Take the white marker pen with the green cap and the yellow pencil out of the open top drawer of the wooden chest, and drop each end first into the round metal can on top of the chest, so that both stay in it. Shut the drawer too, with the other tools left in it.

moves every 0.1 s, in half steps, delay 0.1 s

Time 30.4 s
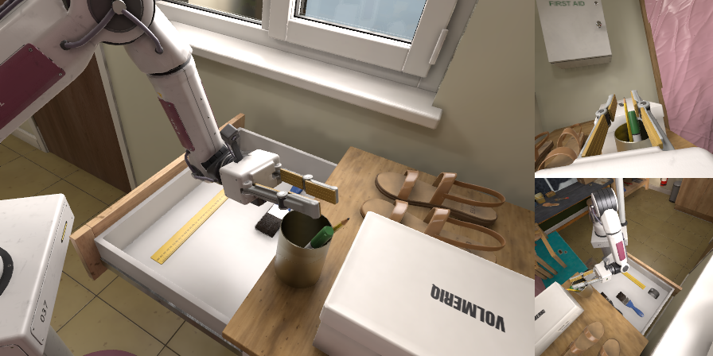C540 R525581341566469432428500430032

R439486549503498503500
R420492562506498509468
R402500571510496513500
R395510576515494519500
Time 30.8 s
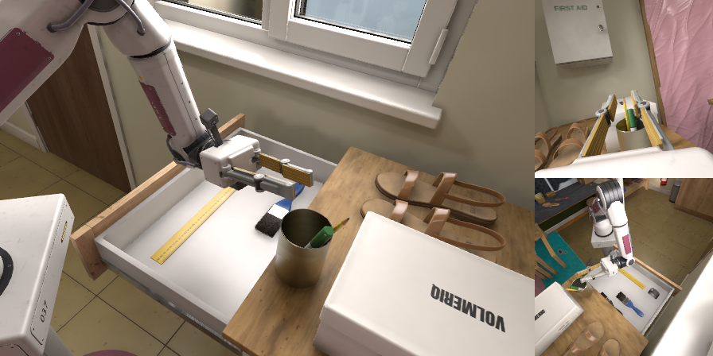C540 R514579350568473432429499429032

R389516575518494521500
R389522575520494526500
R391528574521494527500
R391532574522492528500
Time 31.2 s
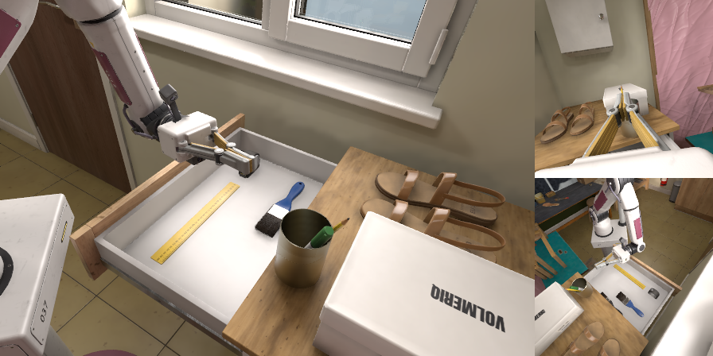C540 R494582363574489433433497426000

R391536571521492527500
R391540571521492527500
R392544573521492527500
R393548571522492528500
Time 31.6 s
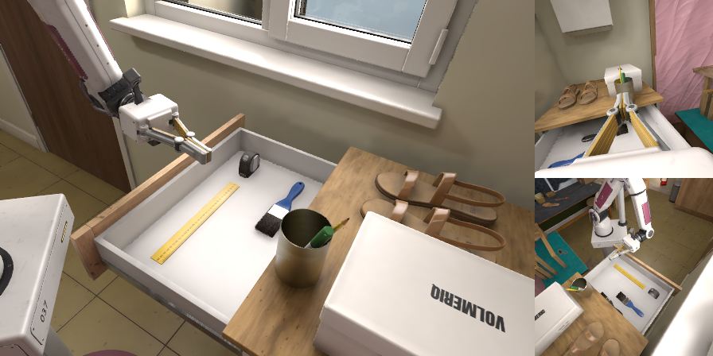C540 R475588376578510438438496422000

R393554571522492528500
R396560568522494528500
R398566567521492527500
R402572566521492527500
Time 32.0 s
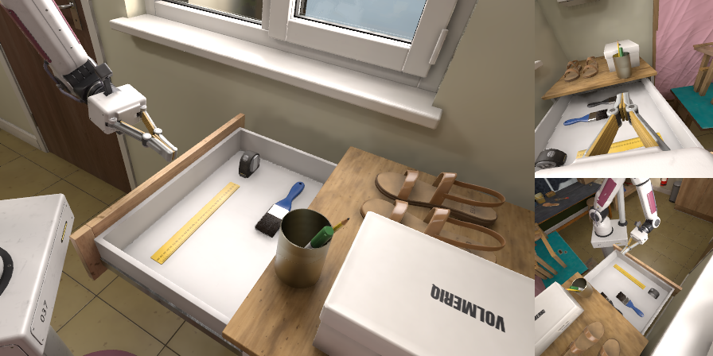C540 R456598388577530444443497418000

R405580563521492527500
R410590560521494527500
R420600553520494526500
R430610546515494521500
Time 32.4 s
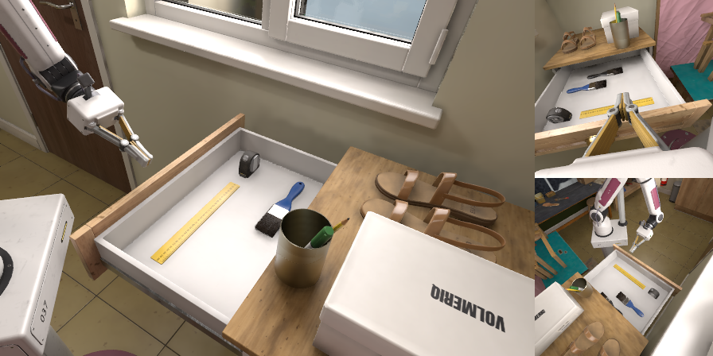C540 R439612399574548453447499415000

R450614535511496514500
R467612524507498510500
R487598510
R497582503
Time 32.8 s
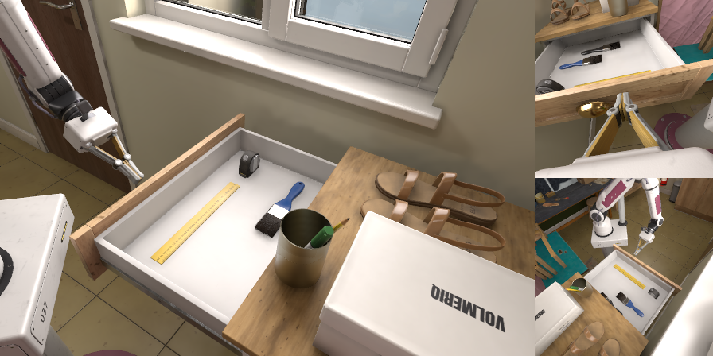C540 R431632405571557458449499414000

R503560497
R506540497
R504522499
hold
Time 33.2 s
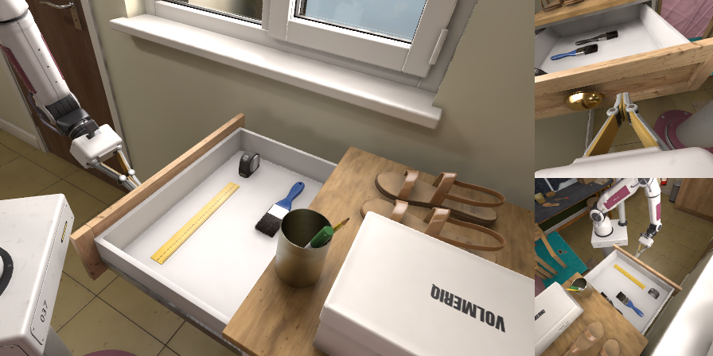C540 R431642405570557458449499414000

hold
hold
R511498492
R524498485
R536500479
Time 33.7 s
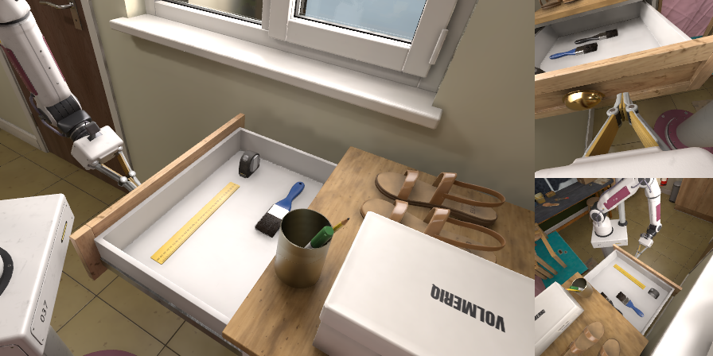C540 R432643404570558458449500414000

R540500478
R550500471
R565500461
R584500451
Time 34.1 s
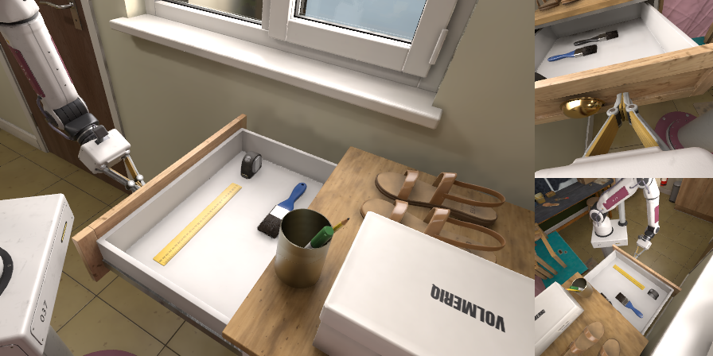C540 R438643400570558458449500414000

R594500444
R602500439
R607498437
R608498436
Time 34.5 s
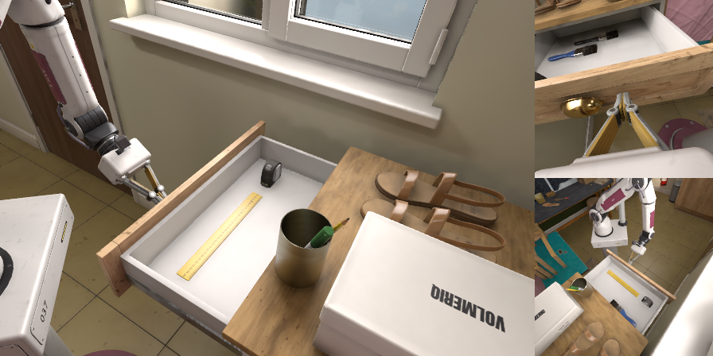C540 R454643391570558458449500414000

R608498436
R608500436
R608500436
R608500436
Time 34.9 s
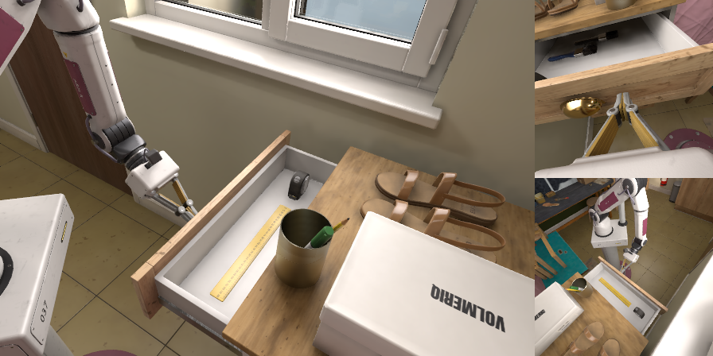C540 R473643380570558458449500414000

R607500437
R602500439
R599500441
R590498448
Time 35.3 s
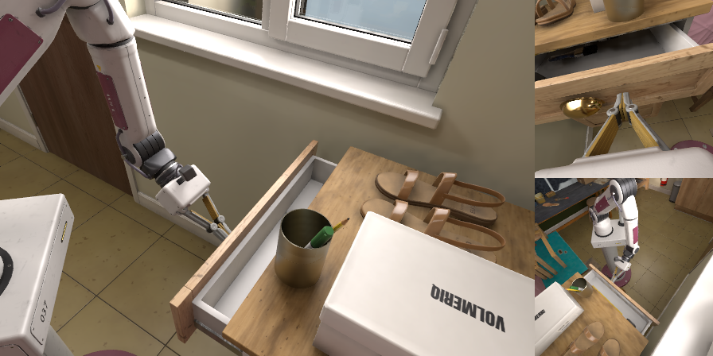C540 R492643369570558458449499414000

R580498453
R565498461
R557500467
R544500473
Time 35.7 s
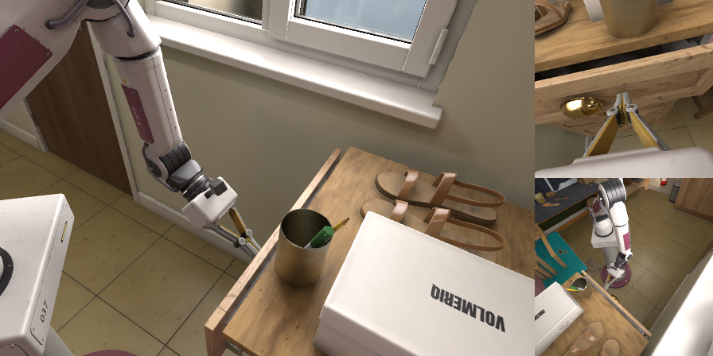C540 R507643360570558458449499414000

R534500480
R526500486
R523500486
R520500489
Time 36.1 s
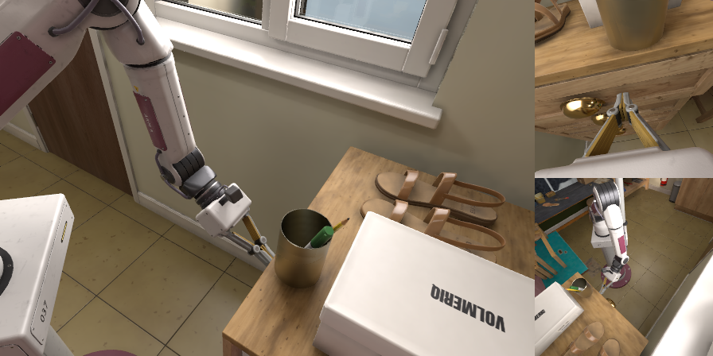C540 R514643356570558458449500414000

R516500490
R510500493
hold
hold
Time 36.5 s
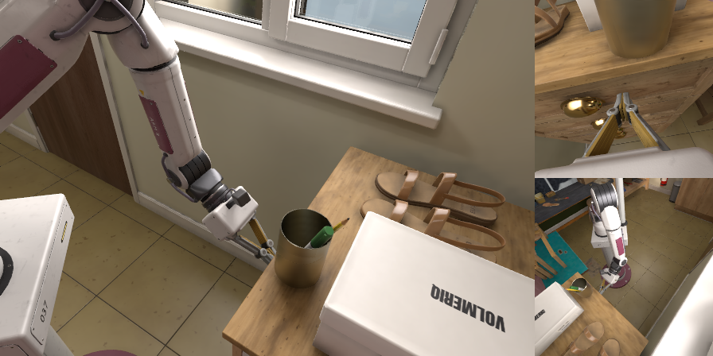C540 R517643354570558458449499414000

hold
R486494508
R470486518500500500540
R449476531500500500540
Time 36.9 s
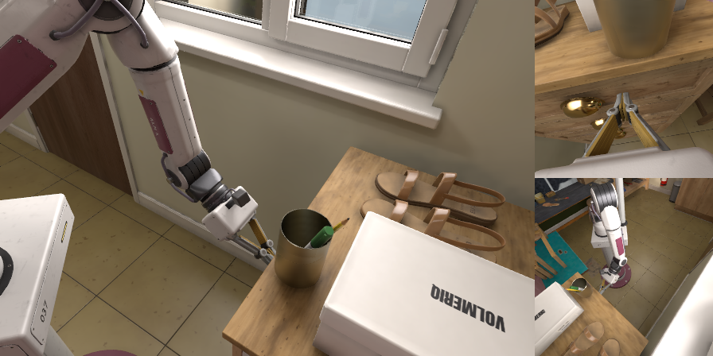C540 R516642355570558458449499414000

R439470538500500500540
R432468542500500500540
R433470540500500500540
R442474535500500500540
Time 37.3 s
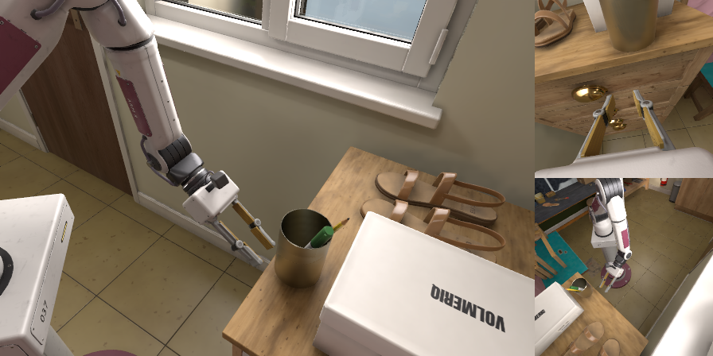C540 R505637361570558459449500414045

R452478528500500500540
R464484521500500500540
R474488514500500500540
R487494507500502500537
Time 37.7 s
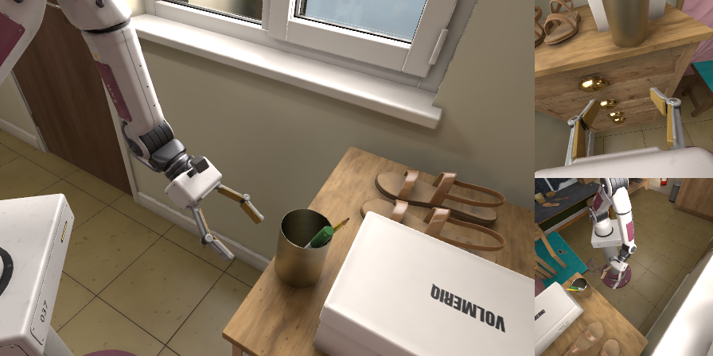C540 R497633366571558459450500414119

hold
hold
hold
R500500500
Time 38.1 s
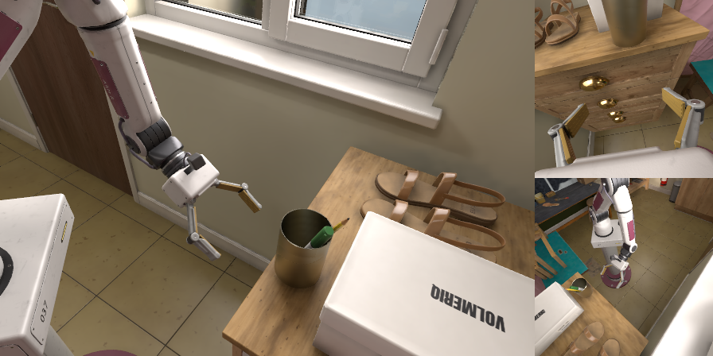C540 R495633367570558458449500414144

hold
hold
hold
hold
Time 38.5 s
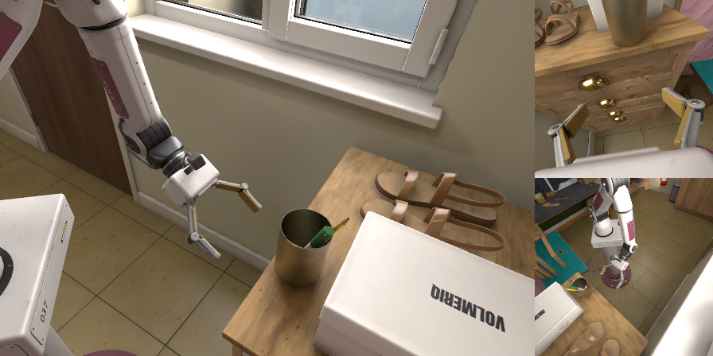C540 R495633367570558458449500414144

hold
hold
hold
hold
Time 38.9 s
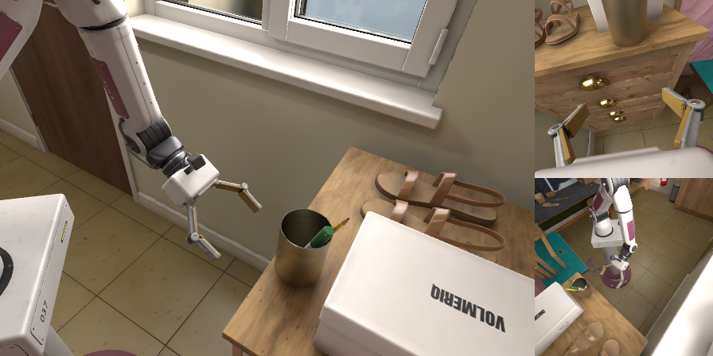C540 R495633367570558458449500414144

done
